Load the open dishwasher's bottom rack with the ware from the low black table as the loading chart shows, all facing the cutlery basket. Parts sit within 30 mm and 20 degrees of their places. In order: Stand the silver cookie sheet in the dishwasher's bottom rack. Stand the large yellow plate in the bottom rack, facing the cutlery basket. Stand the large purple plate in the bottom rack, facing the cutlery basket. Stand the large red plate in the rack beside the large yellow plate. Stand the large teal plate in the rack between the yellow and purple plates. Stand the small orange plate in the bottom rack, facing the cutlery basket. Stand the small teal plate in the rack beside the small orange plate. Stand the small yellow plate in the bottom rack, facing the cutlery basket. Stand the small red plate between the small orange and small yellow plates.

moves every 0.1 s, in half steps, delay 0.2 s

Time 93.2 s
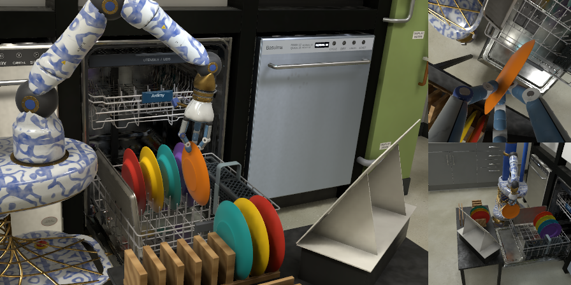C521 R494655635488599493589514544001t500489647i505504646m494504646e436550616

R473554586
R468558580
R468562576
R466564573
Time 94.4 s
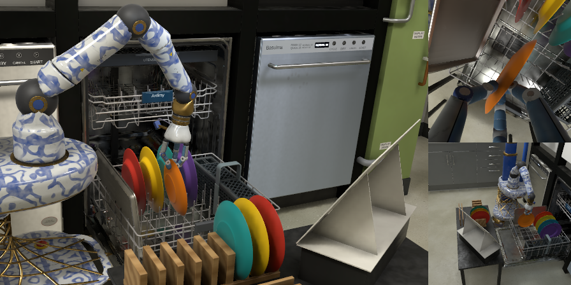C521 R478688676488599493589514544001t500489647i505504646m494504646e448566641

hold
R500504500
R500516500500498500500
R497532501500496500500
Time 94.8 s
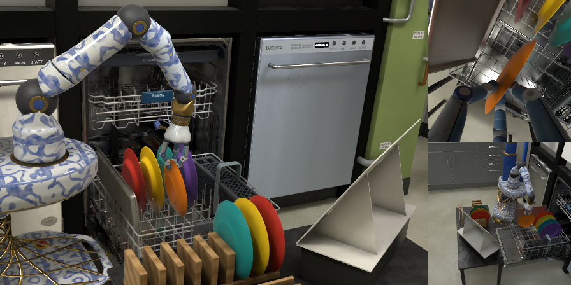C521 R478689676488599494589514544001t500489647i505504646m494504646e448566641

R499544502500496500500
R503550503
R509548505
R513544506
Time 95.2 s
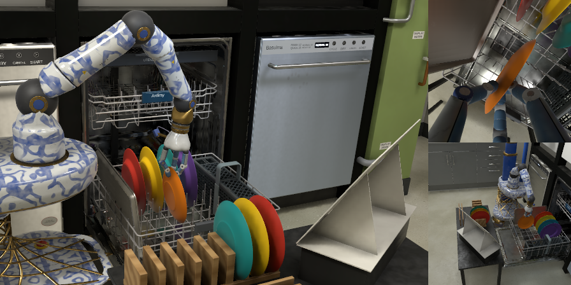C521 R478697677488599493588514546001t500489647i505504646m494504646e450571643

R511542506
R509538505
R506532502
R502530501
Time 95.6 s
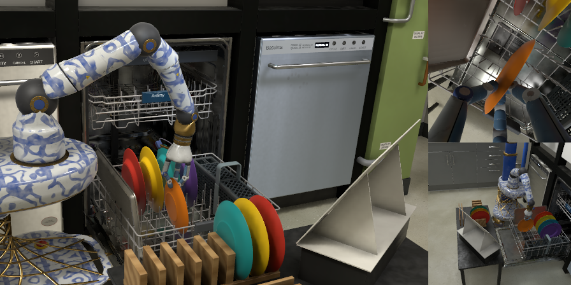C521 R481708678488599493588514546001t500489647i505504646m494504646e455579647

R502530501
R502524501
R500520500
Rt500508495i492494493m508494493
